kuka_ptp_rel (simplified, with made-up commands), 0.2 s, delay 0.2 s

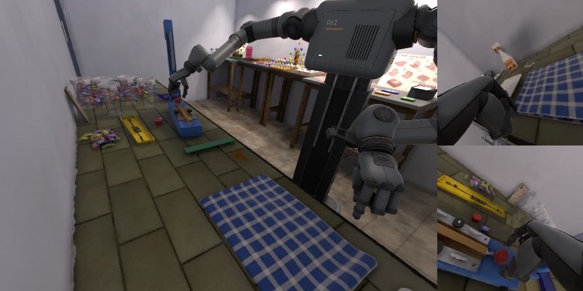R joints -28 82 1 106 35 -49 66, 449 -605 103, -4 -10 -99, 80 -60 3, 25, tips 17 18 124, 26 75 125, 6 44 75, -13 40 67. L joints 15 43 -43 104 -15 -71 84, 599 253 72, 30 15 -94, -85 -40 -34, 0, tips 24 -44 81, 24 -47 124, 6 -44 75, -13 -41 67. Torso joints 660. Base. Camera 1031 228 395, -64 -59 -50, -69 72 4

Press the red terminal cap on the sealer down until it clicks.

R: PTP_REL {A1 -3.09, A2 -1.20, A3 2.51, A4 1.97, A5 -1.16, A6 -0.46, A7 0.19}
R: GRIP(25.2)
L: PTP_REL {A1 0.07, A2 -0.05, A3 -0.02, A4 -0.14, A5 0.04, A6 0.06, A7 -0.01}
